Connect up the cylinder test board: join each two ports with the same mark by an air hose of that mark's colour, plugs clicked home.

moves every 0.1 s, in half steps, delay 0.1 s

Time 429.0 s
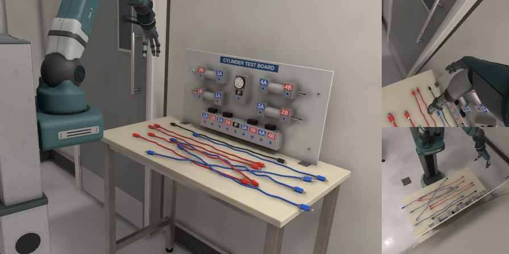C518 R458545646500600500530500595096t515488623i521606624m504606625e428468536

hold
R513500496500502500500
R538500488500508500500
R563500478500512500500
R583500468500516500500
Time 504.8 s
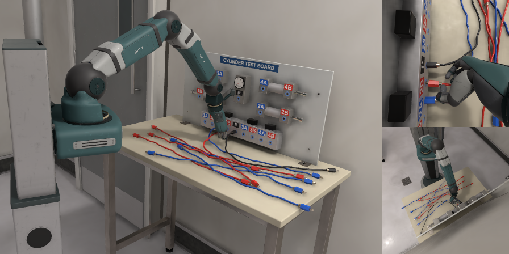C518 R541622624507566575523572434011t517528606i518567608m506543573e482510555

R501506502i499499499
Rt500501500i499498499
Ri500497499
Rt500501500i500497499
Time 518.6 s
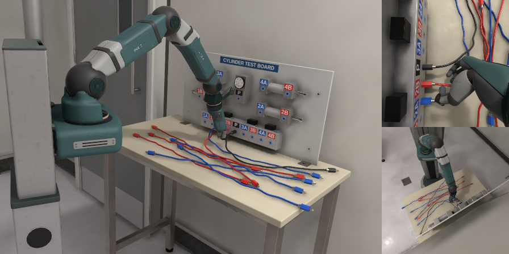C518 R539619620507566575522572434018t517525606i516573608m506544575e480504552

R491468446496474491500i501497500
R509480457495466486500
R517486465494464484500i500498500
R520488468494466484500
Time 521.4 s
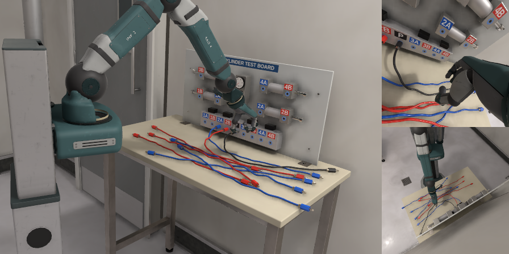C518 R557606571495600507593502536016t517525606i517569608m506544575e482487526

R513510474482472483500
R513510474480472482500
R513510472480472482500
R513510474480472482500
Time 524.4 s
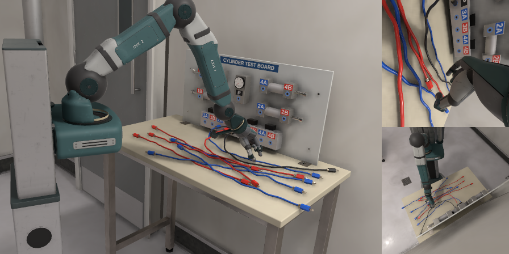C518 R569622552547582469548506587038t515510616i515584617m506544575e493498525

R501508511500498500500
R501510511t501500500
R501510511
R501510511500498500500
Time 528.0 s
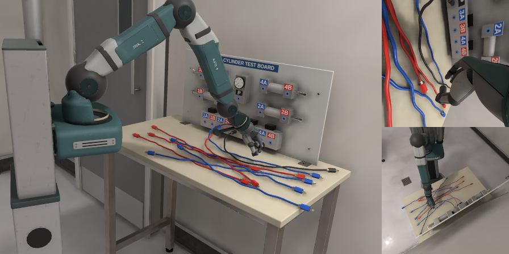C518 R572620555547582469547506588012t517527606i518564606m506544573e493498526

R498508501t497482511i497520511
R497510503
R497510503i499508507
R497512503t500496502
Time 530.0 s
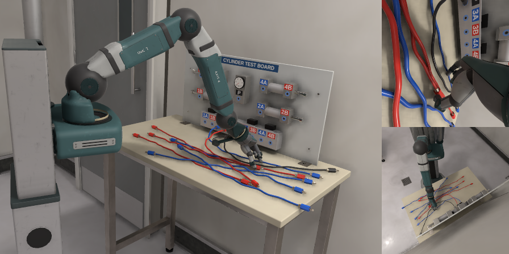C518 R572631560548583470545506589041t515508617i515584618m506544574e498507530

hold
R501502502
hold
hold
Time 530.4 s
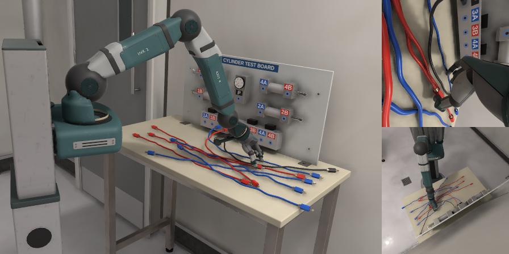C518 R573631562548583471544506589041t515508617i515585618m506544574e498508531

hold
R500484498i501489489
R501464496
R499448489i501490491
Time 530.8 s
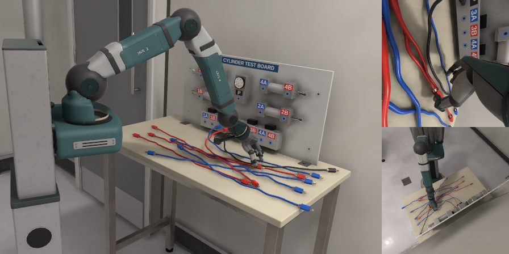C518 R574629562548583471544506589038t515508617i516578613m506544574e497507531

R495446480500502500500i501493498
R493464469500504500500t500512493i500497498m500500499
R493484463500506500500t500504494i501496500m500500501
R496496474t501510490i500498500
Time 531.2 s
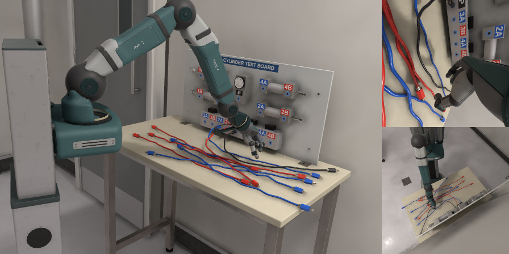C518 R572620557548582470546506588028t515514614i517570607m506544574e493499527

R499498489t501507494m500500501
Rt501509496
Rt501505498i501497499
Rt501507497i502489495m500500497
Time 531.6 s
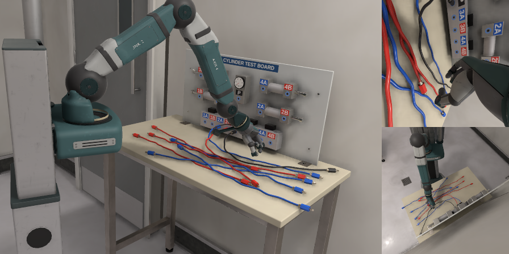C518 R572620555547582469547506588018t516523607i517569608m506544575e493498526

Rt500499500i500501500m500500499
R497500495t500503499i500499500
R489500485500502500500t500499501i499506503m500500502
R483500477m500500501
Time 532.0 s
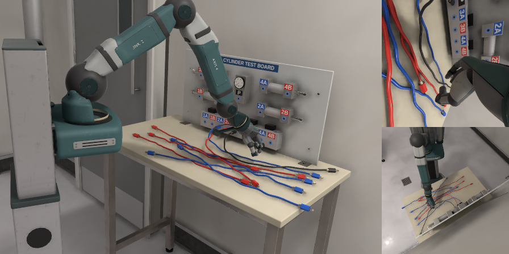C518 R571620554547582469548506588013t517526606i518565607m506543573e493498526

R482500475500504500500
R486500480
hold
hold
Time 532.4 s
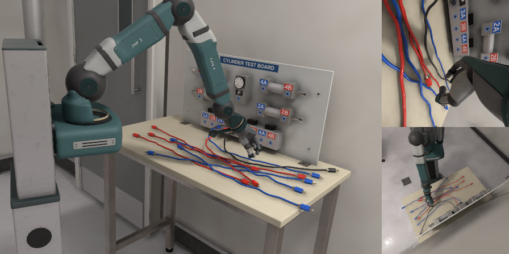C518 R568620550547582468549506587015t517526606i517568608m506543574e492496524

hold
R494502492503506505500t500502500i500497499
R487502484508512508500t501509497i501491496m500500498
R481502477512518509500t500503499i500496499m500500499
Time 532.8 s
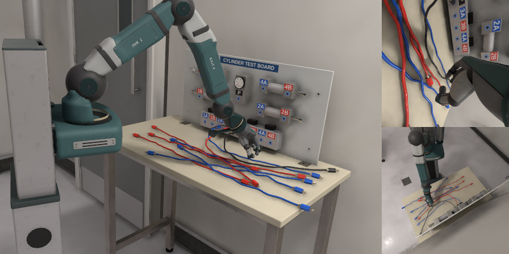C518 R567620549544584468552505585014t517526606i517567607m506543574e492496524

R478502472514524512500t501511496i502491496m500500498
R475502467517526513500t500498501i500500501m500500501
R474502465517528513500t501505499i501493498m500500499
R474504465517528515500t500496503i499505503m500500502
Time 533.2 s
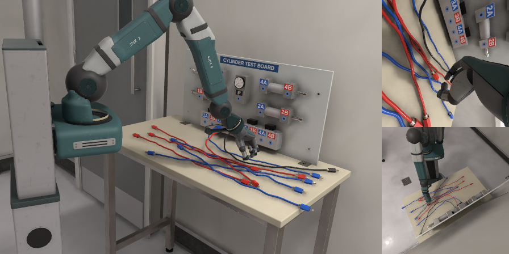C518 R562621543532590471565501576003t518533604i519560605m506543573e491494521

R475510467515528514500i499504502
R480532474512522509500
R486554480509516506500
R495560488t500499500
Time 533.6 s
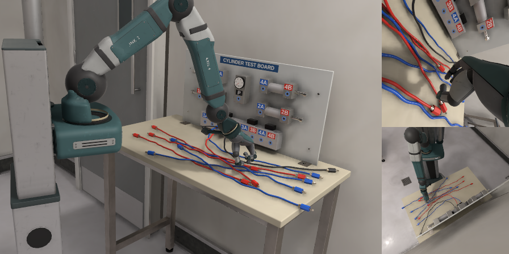C518 R557626537519595476578500563007t518531606i518563607m506543574e491493518

R499550496
R498530500
hold
hold
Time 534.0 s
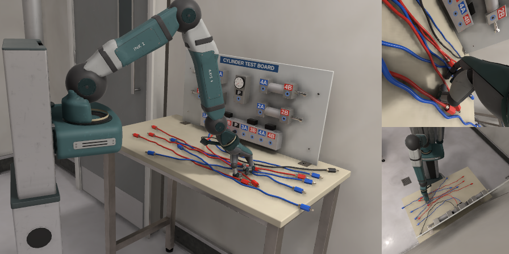C518 R556634536518596477579500561008t518530606i518564607m506543574e497500519

R500500500
Rt500505500i500496500
hold
Ri501495500
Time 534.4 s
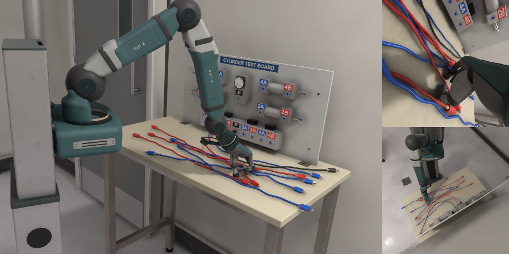C518 R556634536518596477579500561005t518532606i518562607m506543574e497500519

Ri501495500
Rt500501500
Rt500501500i500496501
Rt500502500i500496501
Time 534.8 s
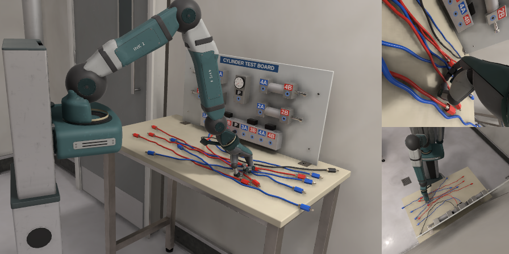C518 R556634536518596477579500561000t518535606i519557607m506543574e497500519

Rt500503500i500495500
Rt500504500i501495500
Ri501495499
Rt501503498i501497498
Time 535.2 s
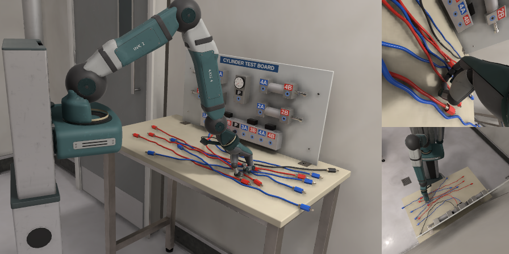C518 R556634536518596477579500561000t517536608i519554609m506543574e497500519

Rt502511494i502490494m500500498
Rt502517489i503484489m500500497
Rt503519488i504483488m500500497
Rt502519488m500500497
R500496500m500500497
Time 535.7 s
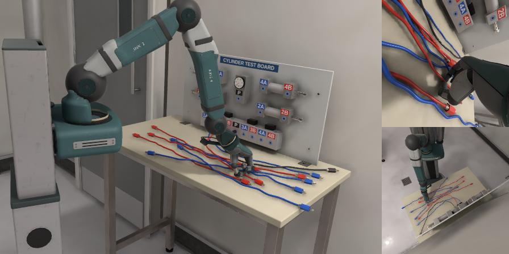C518 R556634536518596477579500561000t518537607i519553608m506543571e497500519

R500490500m500500497
R503484503495492495500t502517490i503485490m500500497
R507486506490484491500t501513493i502488493m500500497
R510492509487478486500t501509495i502491495m500500497
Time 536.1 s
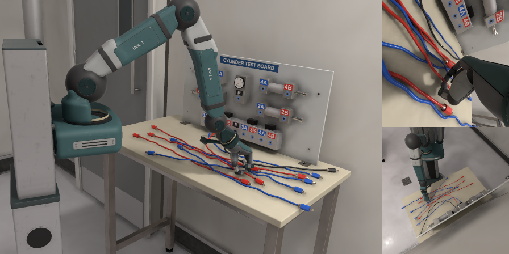C518 R556632536521595475577500564000t518537607i519553608m506543568e496499519

R510498509485476484500m500500497
R508506508485478486500m500500497
R507512506488484489500m500501498
R503514505
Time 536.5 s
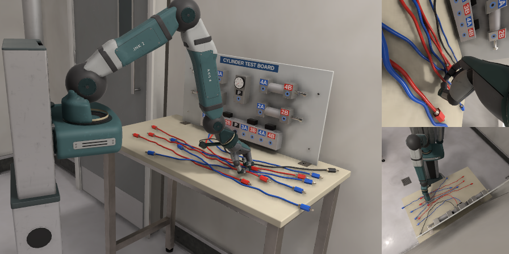C518 R559632538534589470566500576000t518537607i519553608m506544564e496500520

R501510502499498498500m500501499
Rt501510494
R500506500t501512493i502489493
Rt501514492i502488492
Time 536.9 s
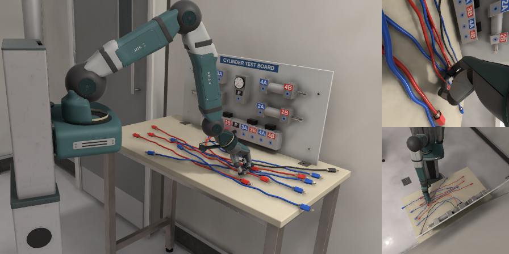C518 R559633538537588470564499577000t518537607i519553608m506545563e497502521

Rt502516491i503486491
Rt502517490i503485490
Rt502519488i503483488
hold
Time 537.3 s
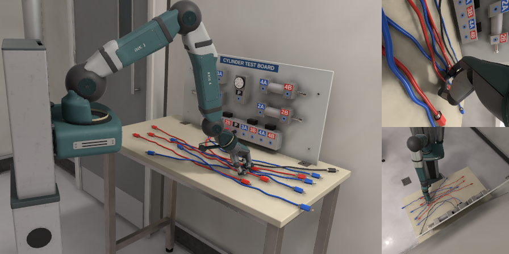C518 R559633539537588470564499577000t518537607i519553608m506545563e497502521

hold
hold
Ri503484489
hold
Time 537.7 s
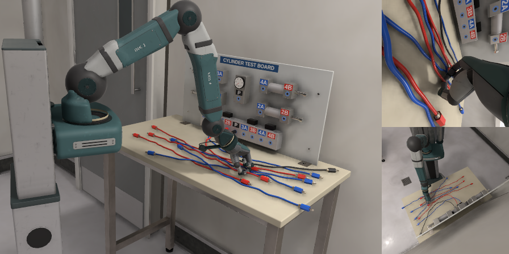C518 R559633539537588470564499577000t518537607i519553608m506545563e497502521

hold
hold
hold
R496496493501504504500
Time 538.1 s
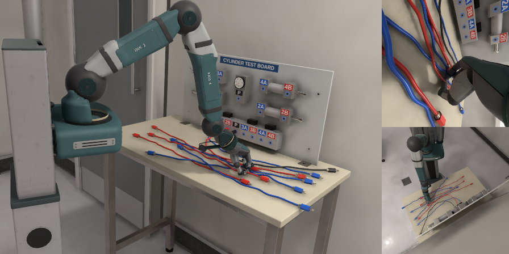C518 R559633539537588470564499577000t518537607i519553608m506545563e497502521

R493490488504508507500
R490494483506512508500
R490500483506512508500t502515491i503487491
R493508488504508507500t501511494i502490494m500501499
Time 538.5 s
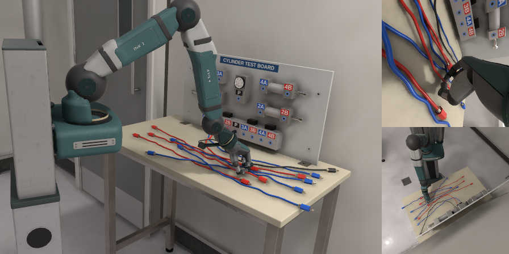C518 R557632536532590471568500573000t518537607i519553608m506545563e496500520

R497510495t501509495i502492495
hold
R500502500
R498502500500500500500t500510495i498492496m500500501
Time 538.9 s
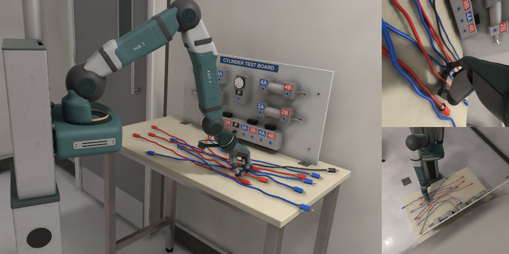C518 R557634536529591471570500571000t519537606i524552607m506546562e497500519

Rt500512494i497491495
R500500500t500514493i496490494
hold
Ri501488492
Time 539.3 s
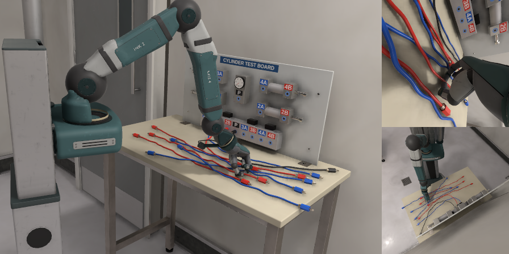C518 R557634536529591471570500571000t518537607i520553608m506546563e497500520

hold
hold
Rt501509494i501492494m500499502
Rt500499498i499504498m500499505
Rt499490501i497514500m500498508
